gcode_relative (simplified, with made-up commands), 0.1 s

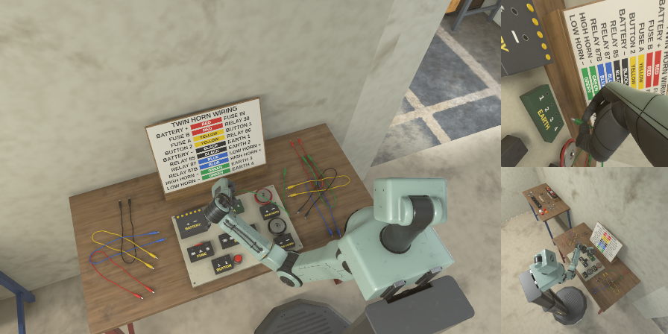R 593 192 117, 9 -63 -77, 99 16 -1, 0, tips 22 42 129, 25 64 132, 8 54 75, -14 52 67. Base. Camera -202 447 1574, 52 -21 -83, -34 -94 3

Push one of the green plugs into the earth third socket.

G91 G1 X1.4 Y2.0 Z-8.7 A-1.0 B-0.2 C-0.1 S0.5
